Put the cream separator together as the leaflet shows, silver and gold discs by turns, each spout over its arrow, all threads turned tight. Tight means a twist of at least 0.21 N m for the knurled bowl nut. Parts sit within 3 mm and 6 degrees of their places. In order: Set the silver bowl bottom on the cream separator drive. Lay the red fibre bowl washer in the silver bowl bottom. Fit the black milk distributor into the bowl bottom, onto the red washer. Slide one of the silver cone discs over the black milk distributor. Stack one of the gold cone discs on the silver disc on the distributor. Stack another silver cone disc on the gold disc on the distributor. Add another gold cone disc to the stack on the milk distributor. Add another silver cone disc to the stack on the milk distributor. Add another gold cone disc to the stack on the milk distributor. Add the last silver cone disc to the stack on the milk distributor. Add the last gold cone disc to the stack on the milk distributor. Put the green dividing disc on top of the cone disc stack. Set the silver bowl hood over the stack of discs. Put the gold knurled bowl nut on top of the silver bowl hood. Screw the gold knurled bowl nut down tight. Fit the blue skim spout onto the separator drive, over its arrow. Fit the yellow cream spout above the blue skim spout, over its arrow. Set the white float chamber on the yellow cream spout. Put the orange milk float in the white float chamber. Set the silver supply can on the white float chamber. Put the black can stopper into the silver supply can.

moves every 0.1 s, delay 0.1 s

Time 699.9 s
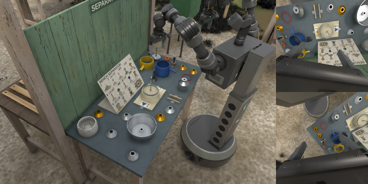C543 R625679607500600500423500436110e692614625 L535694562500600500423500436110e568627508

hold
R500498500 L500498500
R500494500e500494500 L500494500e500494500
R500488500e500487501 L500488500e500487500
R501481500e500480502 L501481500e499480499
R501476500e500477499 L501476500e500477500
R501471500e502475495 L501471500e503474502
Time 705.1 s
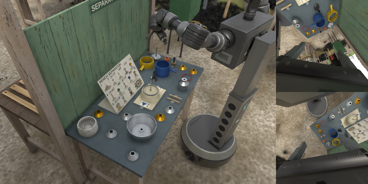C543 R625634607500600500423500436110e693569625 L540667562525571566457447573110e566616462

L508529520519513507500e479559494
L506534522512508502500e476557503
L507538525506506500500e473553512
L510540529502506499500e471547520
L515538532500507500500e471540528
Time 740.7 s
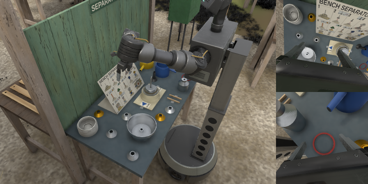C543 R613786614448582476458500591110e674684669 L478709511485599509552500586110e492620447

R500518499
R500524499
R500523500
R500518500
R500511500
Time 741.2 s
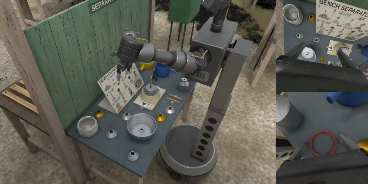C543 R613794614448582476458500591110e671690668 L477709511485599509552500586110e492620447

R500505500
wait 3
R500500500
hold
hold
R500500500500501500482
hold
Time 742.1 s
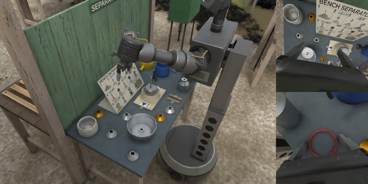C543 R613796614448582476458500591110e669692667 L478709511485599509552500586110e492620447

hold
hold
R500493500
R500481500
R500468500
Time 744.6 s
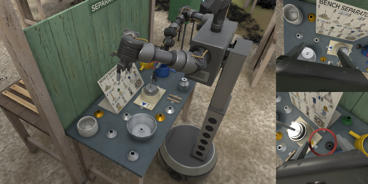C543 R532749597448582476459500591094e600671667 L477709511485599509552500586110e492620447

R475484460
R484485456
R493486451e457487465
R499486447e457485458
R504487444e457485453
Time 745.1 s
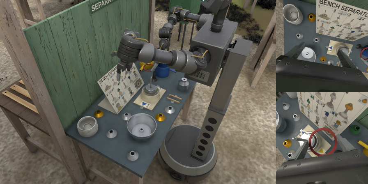C543 R523742576448582476459500591094e579665652 L477709511485599509552500586110e492620447

R505489445e459486451
R505492450
R503496462
R503500474
R502503487
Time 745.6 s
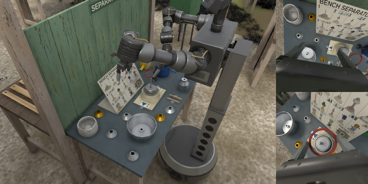C543 R525738553448582476459500591094e561659630 L477709510485599509552500586110e492620447

hold
hold
hold
hold
hold
R502512501499500501500
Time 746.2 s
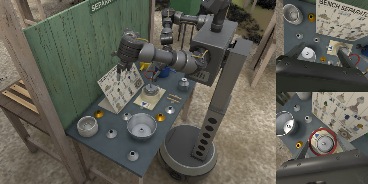C543 R525739551448582476459500591094e559660626 L477709511485599509552500586110e492620447

R504526502499499502500
R504542502
R502549502
R501553501e514548506
R501550501
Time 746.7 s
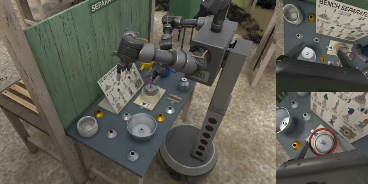C543 R526752551447581475458500591094e562675629 L477709511485599509552500586110e492620447

R500540500
R501530500
R500518500
R500510500
R500504500
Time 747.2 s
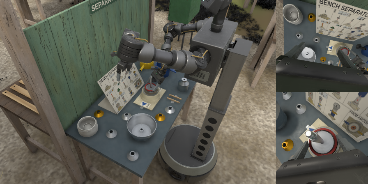C543 R526771551447581475458500591094e567690630 L477709511485599509552500586110e492620447

hold
hold
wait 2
R500500500500500500516
hold
hold
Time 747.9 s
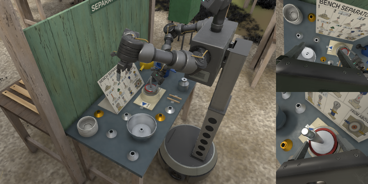C543 R526772551447581475458500591094e568691630 L477709511485599509552500586110e492620447

hold
R504494502500501500500
R510485506500503500500
R514478518500510500500
R516478533500519499500e499484508
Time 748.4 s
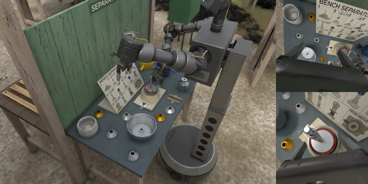C543 R528770552446581476459500591110e568690631 L477709511485599509552500586110e492620447

R513485548500527499500e498484506
R508492558500531500500
R504499563501534500500
R504502565501534499500e492485495
R504502565501534499500e484470490
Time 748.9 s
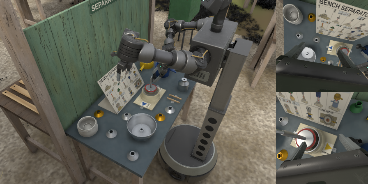C543 R533763574441581499500501600110e568684635 L478709511485599509552500586110e492620447

R505502565501534499500e482461487
R504504561501532499500e488469490
R504510553501527499500e497486500
R504514538501519499500e504504506
R503515521e505509505
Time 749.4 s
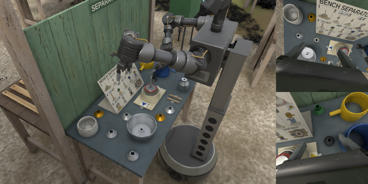C543 R535765603450582529551501586110e563671633 L477709510485599509552500586110e492620447

R501511507500503500500
R500506501
hold
hold
hold
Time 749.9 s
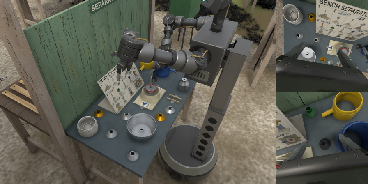C543 R536770609453582533558500582110e565674634 L477709511485599509552500586110e492620447

hold
R500506500500497500460
R500513499500494500460
R500520499500491500460e517517518
R501528497498490500460e526525525
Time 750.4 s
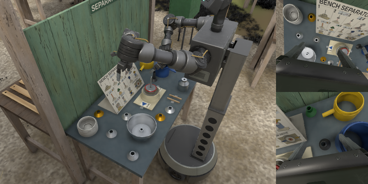C543 R536770609452581533555499584104e566675635 L478709510485598509552500586110e492620447

R502536497496493500465e530532529
R498503504500500499504
hold
hold
hold
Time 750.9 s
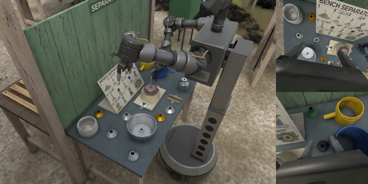C543 R534772610450579536548491587056e566678634 L478709511485599509552500586110e492621447

hold
hold
hold
R499496500497499500500
R499490499495497499500
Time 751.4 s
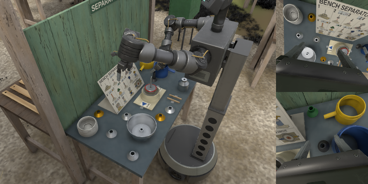C543 R535771610450580533549495587080e567678637 L478709511485598509552500586110e492620447

R500486499494496498500
R502486498494496498500
R501488498495498499500
R500492499497499499500
R499496499
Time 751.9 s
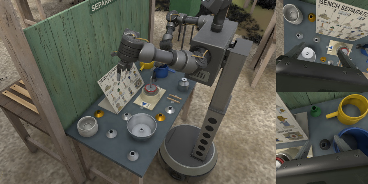C543 R535766609450583524545501589080e572671645 L478709511485599509552500586110e492620447

hold
hold
hold
hold
hold
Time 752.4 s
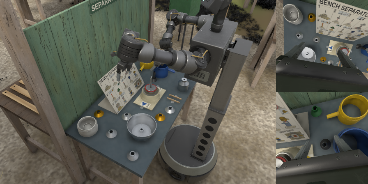C543 R534765609450584523544502590080e573670645 L477709511485599509552500586110e492620447

R500500500
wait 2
R502499499499493499475
R503498498499484497500e521494523
R504498498499475495500
R504500497498469494500
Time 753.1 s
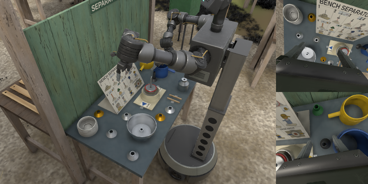C543 R535765608450585518536502593062e576669649 L477709510485599509552500586110e492620447

R503503496499466493500
R502505496500465493500e528503522
R502506496501465493500e518502513
R503507497501466493500e509499506
R502506497502469495500e500492502
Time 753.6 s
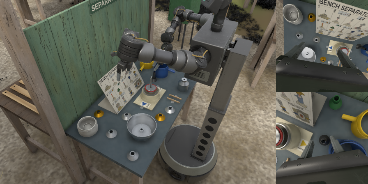C543 R536766607458590492482501598055e589669660 L478709511485599509552500586110e492620447

R502505498502474496500e497494499 L500500500
R502505499502482497500
R502506499501490498500
hold
R500502499500498499500
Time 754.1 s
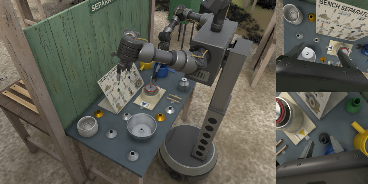C543 R537769606470593481447500585055e588667660 L477709511485599509552500586110e492620447

R500500500
R500500500500500500500
hold
hold
hold
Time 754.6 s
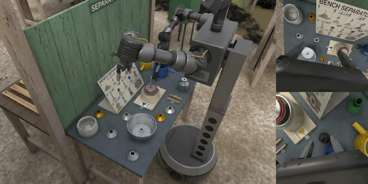C543 R537770606471593480446501584055e588667660 L477709511485599509552500586110e492620447

R500511500
R500523500500501500500
R500532500
R499531501e504531496
R500525500e505526497
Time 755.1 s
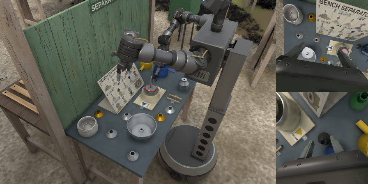C543 R537778606470593480446501584055e588673659 L477709511485599509552500586110e492620447

R501516500e504517498
R500507500501500500500e501508498
R500502500e500503499
hold
hold
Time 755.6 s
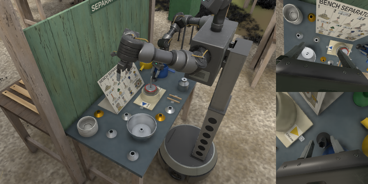C543 R537784606471594481446500584055e589681657 L477709511485599509552500586110e492620447

hold
R500500500500500500460 L500500500500500500460
R500500500500500500460 L500500500500500500460
R500500500500500500460 L500500500500500500460
R500500500500500500460 L500500500500500500460
R500500500500500500472 L501499500500500500467
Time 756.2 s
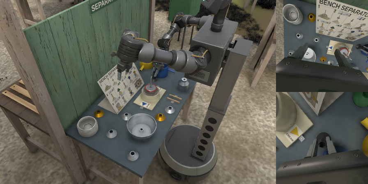C543 R537784606471594481446500584022e589680657 L477709511485599509552500586082e491620448

hold
hold
L500500500
R500498500 L500502500
R500488500 L500513498501504501500
R498474499 L500525495501509502500
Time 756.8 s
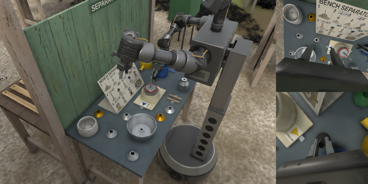C543 R537784606471594481446500584021e589680657 L478709511485599509552500586056e491620447

R492460494 L500537493503519504500e493537480
R486451489500501500500 L500543492505528505500
R481448484 L500548491507534506500
R478448481500501500500e480462489 L500548492508535506500
R478451477e476461484 L501547493509535505500
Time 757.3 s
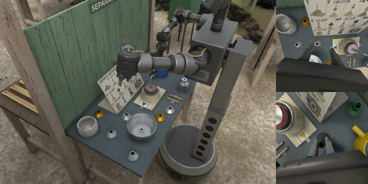C543 R532765603470594481447500585021e585668658 L477726508484597520578500563056e489636438

R478452474500501500500 L502547494510536504500e512547465
R480457467 L503546493510536503500e512540470
R481460461499501500500 L503547492510536502500
R485466455 L503546492510535501500
R487470452500501500500 L504546492510535499500
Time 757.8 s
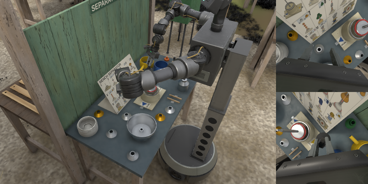C543 R522743588470594481448500586021e573651647 L479750505497591540600500508056e494656424

R490472449500501500500 L505546491510536498500e496528510
R493474448 L505546491510535497500
R499475449500501500500 L505544492508529497500
R506477452 L504538494506522498500
R517482462 L503528497503513499500
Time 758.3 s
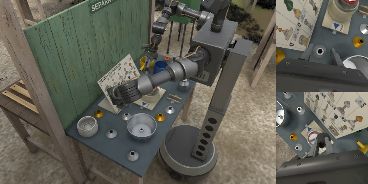C543 R518729564470594482450500587021e561641628 L481772500527584548588499453056e491669431

R525488473 L502519499501506500500
R523497485 L501508501
R514503493 L501503500500500500500
R506505497
hold
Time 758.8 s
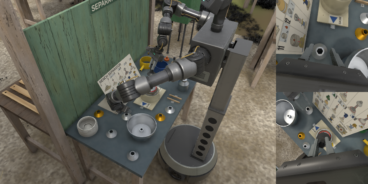C543 R526725551469593482450500587021e558637619 L482781499533582547582500442056e489675436

hold
hold
hold
hold
R500510501500501500500 L500508500
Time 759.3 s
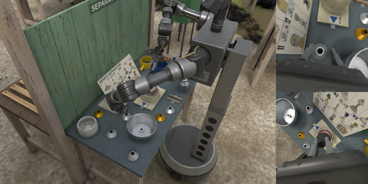C543 R527726551470594482450500587021e557638619 L481781499533582547582500442056e489675437

R499520500e496512497 L499516500
R499523500 L500522501
R499517500500500501500 L500520501
R500513501 L501516500
R501510500 L500510500
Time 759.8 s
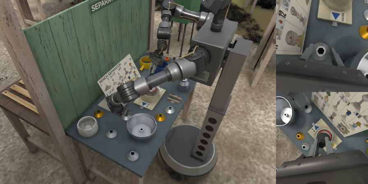C543 R526733551469594482451500587021e556643618 L481788500533582547582500442056e489680440

R501509500
R501510500
R500514500 L500500500
R500519500
R500527500
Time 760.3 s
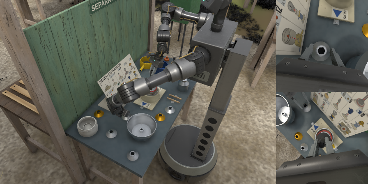C543 R526739551469593482451500587021e555648618 L481791500533582547582500442056e489682441

R500533500
R501536500
R501534500
R501525500
R501516500
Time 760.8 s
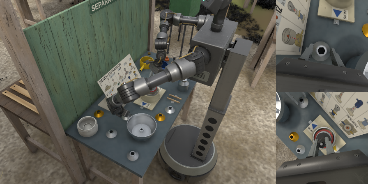C543 R526754551469593482451500587021e555661618 L481791500533582547582500442056e489682441

hold
R500502500
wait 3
R500500500500500500535 L500500500500500500460
L500500500500500500460
L500500500500500500460
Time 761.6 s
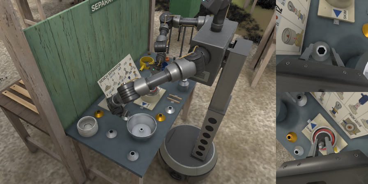C543 R526758551469593482451500587021e555664618 L481791500533582547582500442056e489682441

L501500500500500500460
L501500500500500500462
hold
R503494502 L500493500
R508484506 L501480501
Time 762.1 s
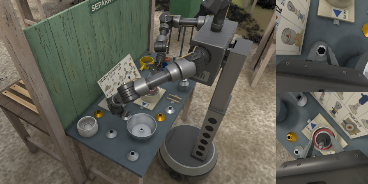C543 R526758551469593482451500587056e555664618 L481791500533582547582500442032e489682441

R516479514500499501500 L503465504500501500500
R526482525500498501500e511482528 L508452508500502500500
R533490536499497501500e519488541 L512444513
R536499542498495502500 L514442516500503500500
R536507544498494503500 L515443517500503500500
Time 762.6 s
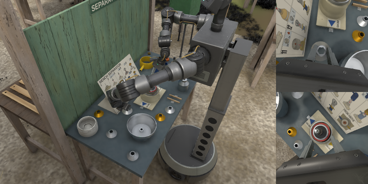C543 R535751559468593481449500586056e559658628 L484773502533582547581500441032e489670435

R536512544498494503500 L515443518500503499500
R536513544498494502500 L517444519500503499500e502470496
R537513543498494502500 L519447520500504499500e499472500
R537512543498494503500 L523449524500504500500
R537513543498494503500 L526455529500503500500
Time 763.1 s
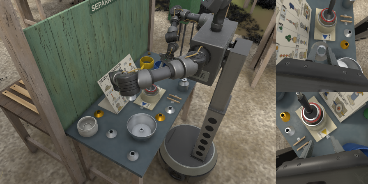C543 R552756581466591475440500580056e583666656 L491746511536582545578500437032e490656430

R536513544498494503500 L529463533500503500500
R535513543498494502500e582509533 L531476535500503499500
R535512543498494502500e580503524 L534487539500503499500
R535512544498494502500e579498518 L538494543500503499500
R536512543497494503500e575496510 L539498544500503500500
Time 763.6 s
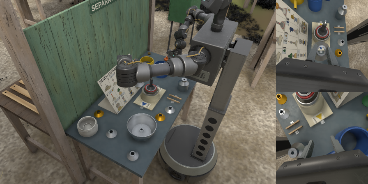C543 R570762602465588468433500574056e622673674 L506730527538582542575500433032e487649439

R536513543497494503500 L540499545501503500500
R536513544497494503500 L539501543
R536513544498494502500 L535503539e493503548
R536512543498494502500 L525505529500501500500
R535512542498494502500 L515508518
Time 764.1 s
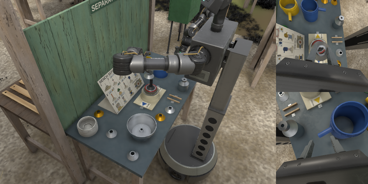C543 R588768623465585461426500567056e655670676 L525731548540582541572500431032e481651463

R536513542498494502500 L507507508
R536514543498494502500 L502504502
R533516539498495501500
R528519534498497501500
R520519524499498500500
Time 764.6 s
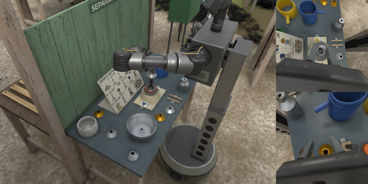C543 R605775644466582454419500559056e670668673 L529733553540582541571500430032e481652470

R511517514
R504511505
hold
R500501499
hold
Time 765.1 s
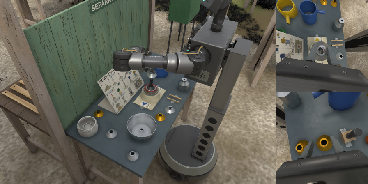C543 R611781650467582453418500558056e669671673 L529733553540582541571500430032e481652470

hold
hold
R499508499 L500511500
R499516498 L499523499501500501500
R499521498 L499532499
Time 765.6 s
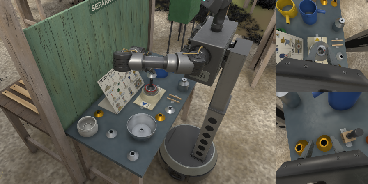C543 R611783650467582453418500558056e668671674 L529735553540582541571500430032e481653470

R499520500 L499531500
R500516500 L500525500
R500510500 L501518500
R501504500 L500513500
L501514499
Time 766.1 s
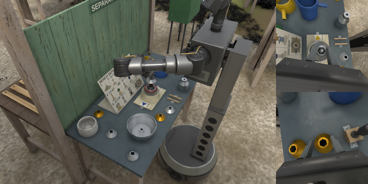C543 R611791650467582453418500558056e663677674 L529748553540582541571501430032e481663472

L500521499
L500528500
L500532500e503521507
L500529500e503518506
L500522499
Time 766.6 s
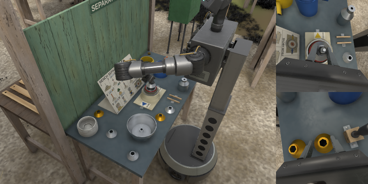C543 R611791650467582453418500558056e663677674 L529760553540582541571501430032e482671473

L500513500
hold
L500501500
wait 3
R500500500500500500460 L500500500500500500525
R500500500500500500460
